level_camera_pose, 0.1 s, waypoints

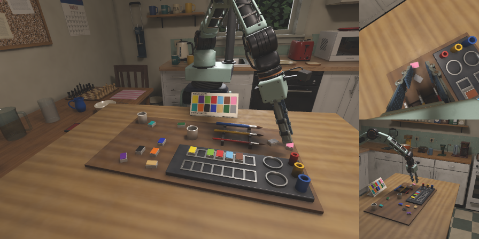R 319 307 491, 34 92 -20, -50 0 -87, 42. Base. Camera 383, -2 45 89, 100 4 0
R580577373534592480450500413042 B500500500

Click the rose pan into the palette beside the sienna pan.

R585579374535592480450500413042 B499500500
